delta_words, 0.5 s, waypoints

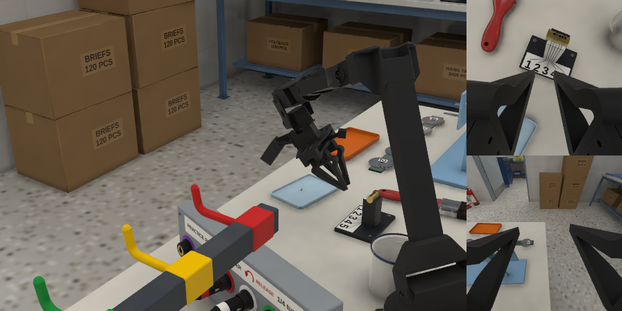R 753 315 1453, -73 31 60, 61 -8 79, 66. L 198 533 1015, 52 82 -24, -34 -6 -94, 24. Camera 610, -1 42 91, 100 3 0

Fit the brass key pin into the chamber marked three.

R right 0 L left 35 down 16 away 26 tipnear 11 ccw 36 tipleft 21 close 1
